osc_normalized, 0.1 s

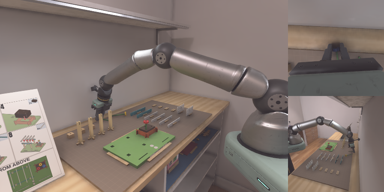R 630 -491 818, 25 -21 -95, -64 -77 0, 23. Base. Camera 521 447 1202, -15 -95 -27, -99 15 0

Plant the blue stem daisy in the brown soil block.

[0.000, 0.000, 0.022, 0.000, 0.000, 0.000, 0.61, 0.000, 0.000, 0.000]
